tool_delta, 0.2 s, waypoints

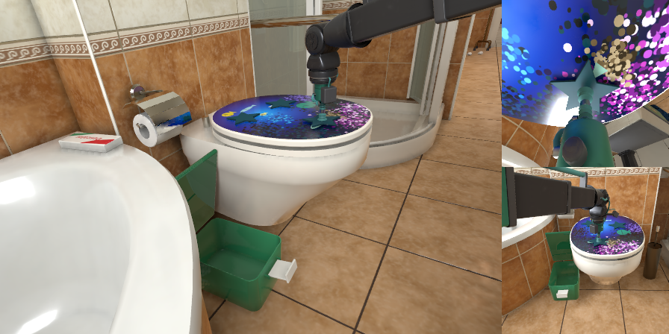R 159 276 741, 0 100 0, 97 0 26, 0. Camera 735, -4 47 88, 100 9 0

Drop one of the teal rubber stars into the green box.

R498485473500500495500
